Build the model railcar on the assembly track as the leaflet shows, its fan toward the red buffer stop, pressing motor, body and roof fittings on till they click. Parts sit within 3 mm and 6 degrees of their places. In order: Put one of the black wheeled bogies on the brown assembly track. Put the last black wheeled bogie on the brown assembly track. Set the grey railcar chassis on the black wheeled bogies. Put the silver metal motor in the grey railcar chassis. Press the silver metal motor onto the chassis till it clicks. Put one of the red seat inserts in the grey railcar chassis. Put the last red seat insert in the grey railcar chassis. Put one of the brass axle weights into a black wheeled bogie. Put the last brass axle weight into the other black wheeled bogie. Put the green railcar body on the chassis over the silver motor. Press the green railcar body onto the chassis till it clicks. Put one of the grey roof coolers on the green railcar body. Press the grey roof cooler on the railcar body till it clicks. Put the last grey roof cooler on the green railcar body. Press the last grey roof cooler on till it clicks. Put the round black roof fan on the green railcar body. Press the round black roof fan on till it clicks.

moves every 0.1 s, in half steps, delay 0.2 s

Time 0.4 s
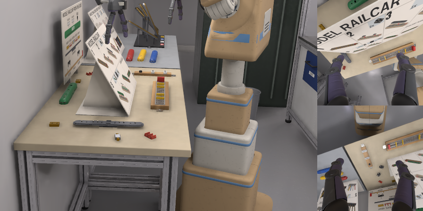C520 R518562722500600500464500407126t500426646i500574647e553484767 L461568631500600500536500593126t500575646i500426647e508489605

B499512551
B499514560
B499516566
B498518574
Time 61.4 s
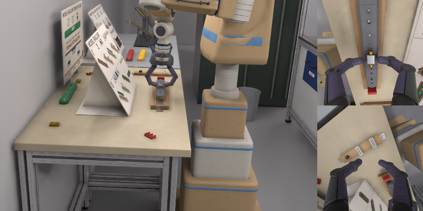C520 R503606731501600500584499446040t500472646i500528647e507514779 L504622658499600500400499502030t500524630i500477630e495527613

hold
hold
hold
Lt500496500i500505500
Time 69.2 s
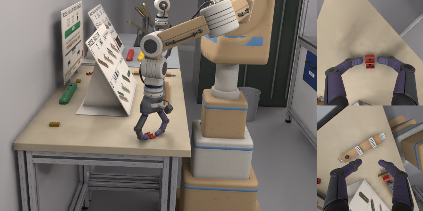C520 R503606731501600500584499446040t500472646i500528647e507514779 L496633553500600500426500433028t500522630i500478630e542535545

Lt500503500
Li500504501
Li500504501
Li500504501
Li500504501
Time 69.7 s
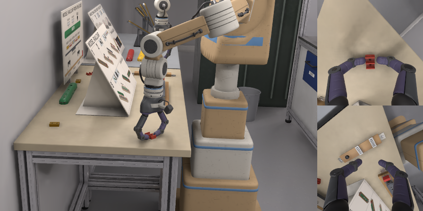C520 R503606731501600500584500446040t500472646i500528647e507514779 L496634553500600500426500433023t500523629i500483630e542535545

Li500504501
Li500504501
Li500504501
Li500504501
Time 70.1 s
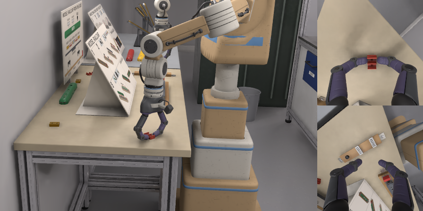C520 R503606731501600500584500446040t500472646i500528647e507514779 L496633553500600500426500433019t500524629i500488630e542535545

Li500504501
Lt500496500i500501499
Lt500494499i500502498
hold
Lt500495499i500504498
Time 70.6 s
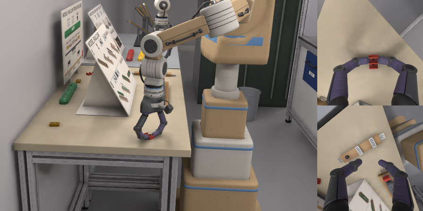C520 R503606731501600500584500446040t500472646i500528647e507514779 L496633553500600500426500433016t500523630i500491630e542535545

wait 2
L504488502
L504474505
L503462520500502500500
L507458541500506500500
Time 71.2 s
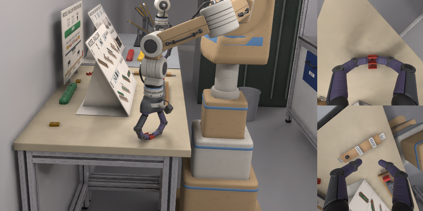C520 R503606730501600500584500446040t500472646i500528647e507514779 L496633553500600500426500433015t500521630i500489630e542535545

L510466571500510500500
L512476595500514500500
L512480615499520498500
L514482624500524497500e437484527
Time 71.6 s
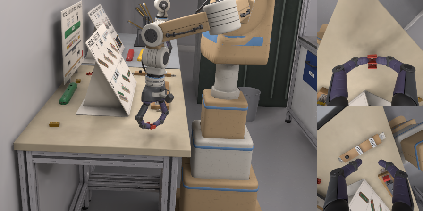C520 R503606730501600500584500446040t500472646i500528647e507514779 L497626561499600500423499436015t500521630i500489631e543533544

L514480627502528499500e427482537
L515478628502532499500e417480550
L515474628502534499500e410476566
L512474628502534499500e409476575
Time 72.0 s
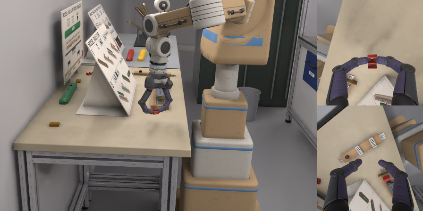C520 R503606731501600500584499446040t500472646i500528647e507515779 L500622585499600499414499450015t500521630i500489631e532531550

L512476628502536499500e410480592
L511480627502534499500e416480600
L511484627502534499500e425470618
L510488619502532499500e441470618
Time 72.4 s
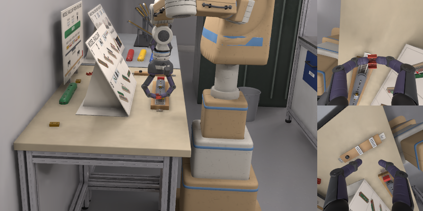C520 R503606731501600500584500446040t500472646i500528647e507514779 L502618612499600499404499473015t500521630i500489631e512526566

L509496602502526499500e458486602
L508500581503520500500
L507506553503514500500
L505508532501508502500
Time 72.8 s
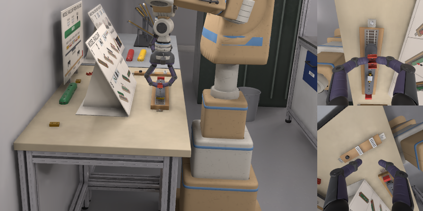C520 R503606731501600500584500446040t500472646i500528647e507514779 L504616637500600499400500495015t500521630i500489631e499521591

L501504514
hold
L502498499502500499500
hold
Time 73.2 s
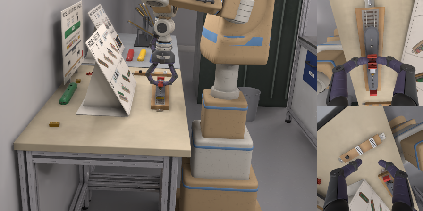C520 R503606731501600500584499446040t500472646i500528647e507514779 L505618645499600500400499502015t500521630i500489631e497522599

hold
hold
hold
hold
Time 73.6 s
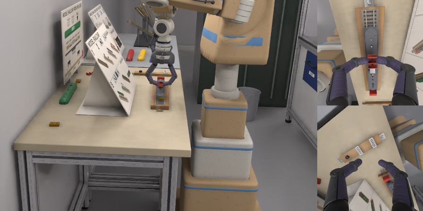C520 R503606731501600500584499446040t500472646i500528647e507514779 L504618645500600500400500502015t500521630i500489631e497522599

L503498498
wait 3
L502508499
L502516499
L503516500
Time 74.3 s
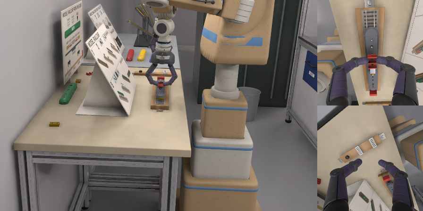C520 R503606731501600500584499446040t500472646i500528647e507515779 L504618644500600500400500502015t500521630i500489631e497522598

L503510500
L503508500
L502508499
L502508499
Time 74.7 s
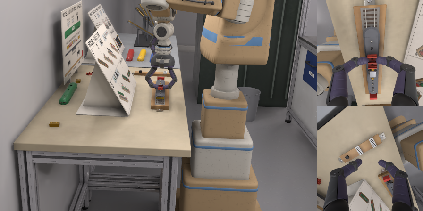C520 R503606731501600500584499446040t500472646i500528647e507515779 L505621644500600500400500502015t500521630i500489631e496525599

L502506499
L503502500
hold
hold
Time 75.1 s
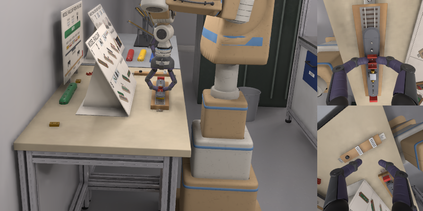C520 R503606731501600500584499446040t500472646i500528647e507514779 L504623644500600500400500502015t500521630i500489630e496527599

Lt500498500i500503499
Lt500500501i500501500
Lt500502500i500498500
Lt500505500i500495500
Lt500510500i500486500
Li500487500
Lt500506501i500491500
Lt500497500
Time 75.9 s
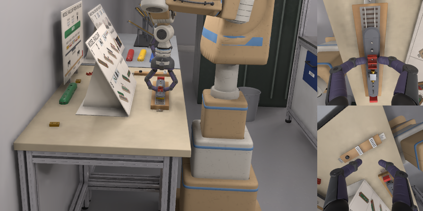C520 R503606731501600500584499446040t500472646i500528647e507515779 L504623644500600500400500502029t500527630i500482631e496527599

Lt500495500
hold
hold
Lt500499500
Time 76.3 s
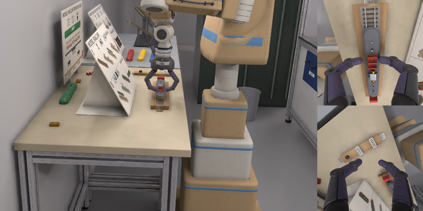C520 R503606731501600500584499446040t500472646i500528647e507514779 L505623644500600500400500502034t500527630i500476631e496527599

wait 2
Rt500503499i500497499 L502482499
Rt500507498i500491498 L502466499
Rt500503499i500496499 L505450496
Rt500506499i500491498 L509446493
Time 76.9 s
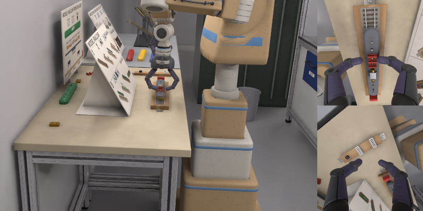C520 R503606731501600500584499446038t500473646i500527646e507515779 L504621644500600500400500502033t500525630i500476631e496526599

Rt500497501i500503501 L513446487
Re502490496 L513452484
L512464486
Re502486493 L508472491
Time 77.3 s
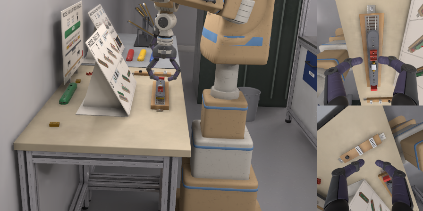C520 R503606731501600500584499446029t500477645i500522645e507515779 L506611642500600501400500502033t500525630i500476631e498518596

L506484495
hold
hold
L503498500498500501500
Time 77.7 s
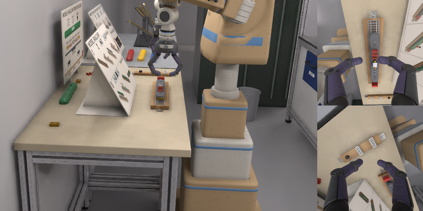C520 R503606731501600500584500446035t500474646i500525646e507512778 L507606641500600501400500502033t500525630i500476631e500514593

hold
hold
hold
hold
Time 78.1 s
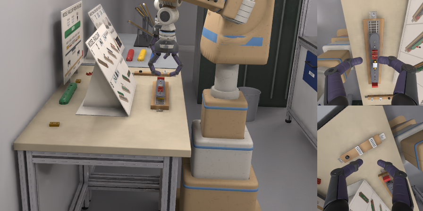C520 R503606731501600500584499446035t500474646i500526646e508512778 L507606641499600500400499502033t500525630i500476631e500514594

hold
R503498498
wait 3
B500500503
B500500513
B500500527
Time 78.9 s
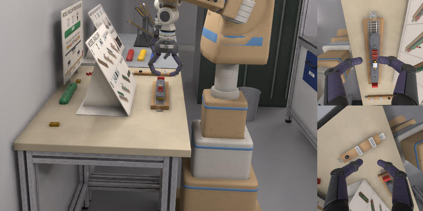C520 R503606730501600500584499446035t500474646i500526646e507512778 L507606640499600500400499502033t500525630i500476631e500514594

R502496499501500502500 B500501541
B500501554
B500501563
R503498500 L503498500 B500501571
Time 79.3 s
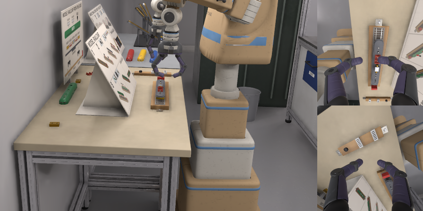C520 R499606724500600500589500454035t500474646i500526646e501512772 L511606634499600500400499493033t500525630i500476631e507514588

B501502575
B501502575
B500501574
B500501568
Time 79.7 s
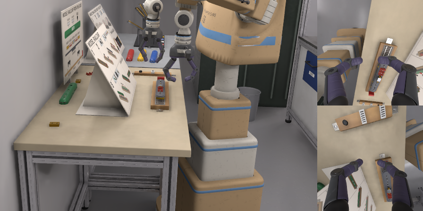C520 R492606706500600501596500474035t500474646i500526646e485512755 L523606622499600500404499472033t500525630i500476631e527514576

B500501560
B500501547
B500501534
B500501519
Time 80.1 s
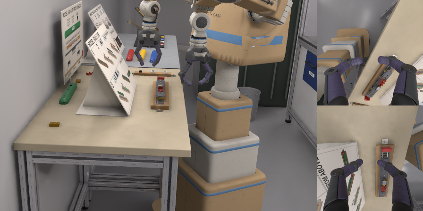C520 R489606689500600501600500492035t500474646i500526646e472512735 L535606612499600500411499455033t500525630i500476631e549514568

hold
hold
hold
R495496517500506500500 B500500500
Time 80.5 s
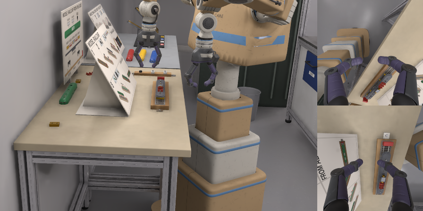C520 R489606685500600501600500497035t500474646i500526646e469512727 L539606610500600500413499450033t500525630i500476631e557514566

R489494534500514500500
R481494556500522500500
R470494575500528500500
R454500590500534500500
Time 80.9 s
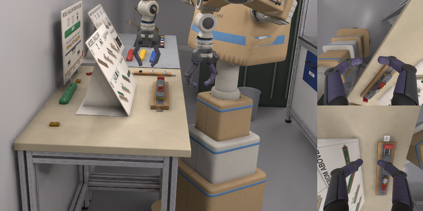C520 R487606689500600501600500491035t500474646i500526646e468512731 L539606610500600500413500450033t500525630i500476631e557514566

R439506594498538501500
R421514583494538502500e514528611
R405520567492534503500e518528593
R393526554492534506500e516532572
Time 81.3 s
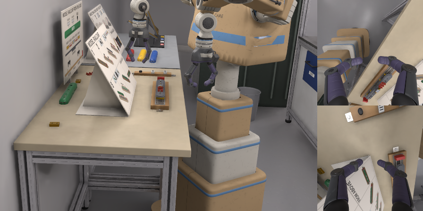C520 R476607708500600499594500466035t500474646i500526646e468515753 L539606610500600500413499450033t500525630i500476631e557514566

R388526545491532507500e513530548
R386526539490532510500
R385526538489532511500
R389526537490534513500
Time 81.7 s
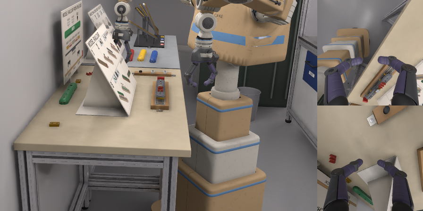C520 R453612719496600492583499444035t500474646i500526646e472521770 L539606610500600500413499450033t500525630i500476631e557514566

R393524536490534513500
R412520531490530513500
R430516525492524512500
R453512514495516509500
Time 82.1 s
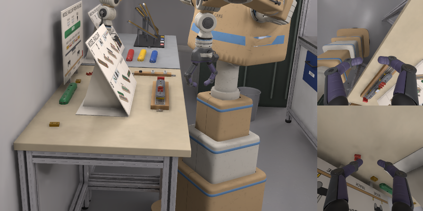C520 R430619727487598487567499426035t500474646i500526646e472526773 L539606610500600500413499450033t500525630i500476631e557514566

R471506505498510507500
R487502500
hold
R502496499
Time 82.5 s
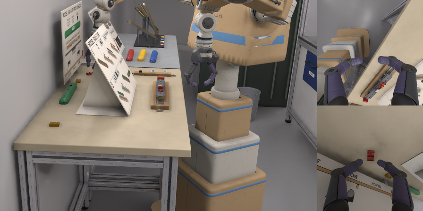C520 R421622731481597486559500419035t500474646i500526646e472530773 L539606610500600500413499450033t500525630i500476631e557514566

hold
hold
hold
R505496496
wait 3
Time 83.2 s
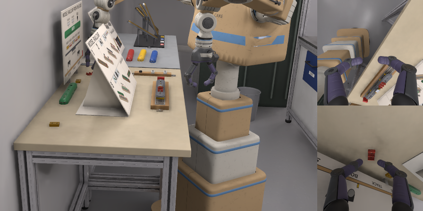C520 R420622731480597486559500419035t500474646i500526646e472530773 L539606610500600500413499450033t500525630i500476631e557514566

R501508494
R498520491500502500500
R497526492
R498522494
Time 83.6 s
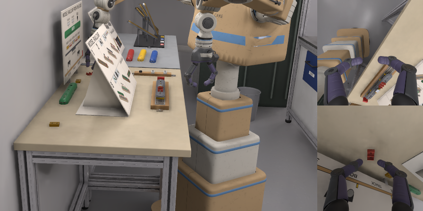C520 R420622730480597486559500419035t500474646i500526646e471530772 L539606610500600500413499450033t500525630i500476631e557514566

R499518496
R499514496
hold
hold
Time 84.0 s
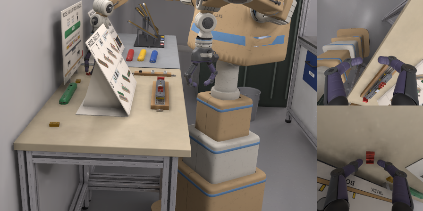C520 R419628729481597486558500419035t500474646i500526646e470533769 L539606610500600500413499450033t500525630i500476631e557514566

hold
Rt500504500i500496500
hold
Rt500504500
Rt500504500i500496500
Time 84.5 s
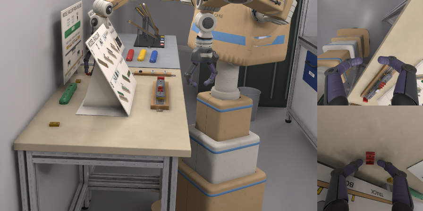C520 R419629728480597486558500419033t500475646i500524646e470533769 L539606610500600500413499450033t500525630i500476631e557514566

Rt500504500i500496500
Rt500504500
Rt500504500i500496500
Rt500504500i500496500
Rt500504500
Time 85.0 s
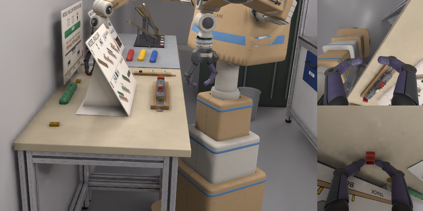C520 R419629729480597486558500419022t500480646i500519646e470533769 L539606610500600500413499450033t500525630i500476631e557514566

Rt500505500i500496500
Ri500496500
Rt500505500
Rt500502499i500497499
Rt500504498i500494498
hold
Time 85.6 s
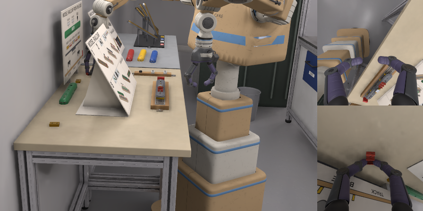C520 R419629729480597486558500419013t500485646i500514646e470533769 L539606610500600500413499450033t500525630i500476631e557514566

Rt500505499i500493498
Rt500505499
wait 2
R504488499
R507476499500498500500e502484499
R519464495500496500500
R535458490502492499500t500503499i500496499
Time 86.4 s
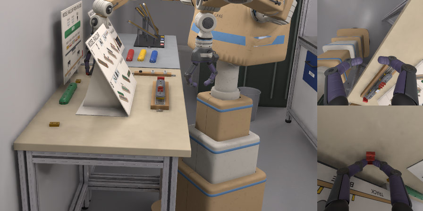C520 R419628728480597486558500419010t500486646i500513646e470533769 L539606610500600500413499450033t500525630i500476631e557514566

R563458483503484495500
R589464478505478493500
R607470474507474492500
R613474472508472491500
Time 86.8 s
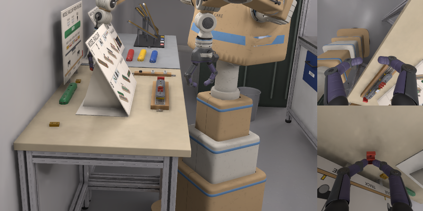C520 R426621727482597486563500423010t500487646i500513646e472528773 L539606610500600500413500450033t500525630i500476631e557514566

R619474473508470491500i500495498e501478494
R619472473508470491500t500504499i500493498
R616472469511470491500
R614474461509468493500
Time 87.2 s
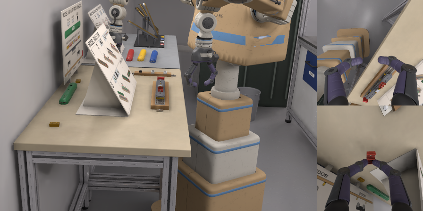C520 R449616721489599488577501437009t500487646i500513647e474525775 L539606610500600500413500450033t500525630i500476631e557514566

R607478446508470494500
R598482427506472495500
R587490410505474496500e472474371
R577496401500476497500e483480368
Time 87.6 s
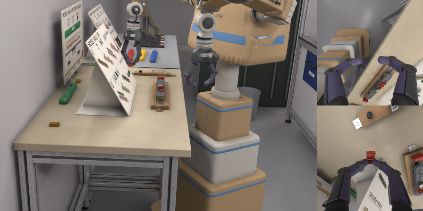C520 R472611713495600492589501455009t500488646i500513647e470520766 L539606610500600499413499450033t500525630i500476631e557514566

R569500397494476499500e494492377
R565502395488476502500e503502388
R563504399484474502500e510510400
R560504409483474501500
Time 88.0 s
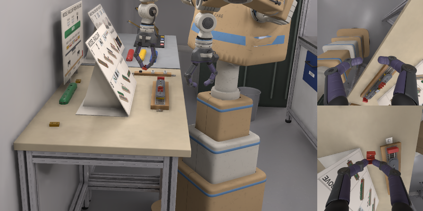C520 R487610693497600493596501472009t500488646i500513647e466515739 L539606610500600500413500450033t500525630i500476631e557514566

R552504423483476501500
R544506440483480501500
R530506461487486500500
R517504476493490501500
